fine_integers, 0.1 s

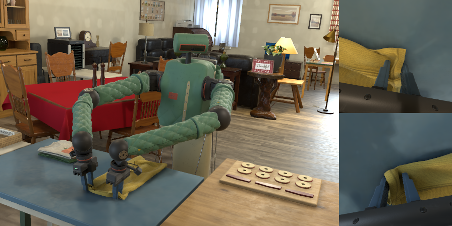R 1002 -35 16, -8 9 -99, -100 0 8, 28. L 998 117 15, -9 -8 -99, 100 -1 -9, 22. Base. Camera 2171 891 746, -87 -41 -25, -44 90 6
100195,-3465,1557,-22102,22215,1886,2834,99793,11672,1533,-22191,-22101,1894,2221,0,0,0

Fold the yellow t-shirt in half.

99749,-3407,1481,-22110,22222,1893,1834,99387,11803,1449,-22183,-22118,1892,1221,-1,-7,-3
